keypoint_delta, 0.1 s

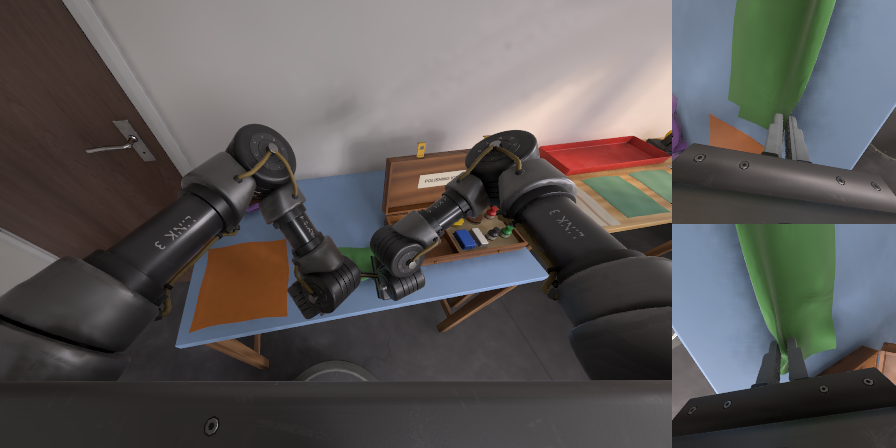R 118 624 301, -9 88 47, -16 -48 86, 11. L -68 623 268, -8 88 47, 16 48 -86, 6. Base. Head 0 52. Camera 647, 0 78 62, 100 0 0

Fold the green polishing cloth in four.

R500499500502503493500495507 L500499500501503492498495508 B500500500 E500500
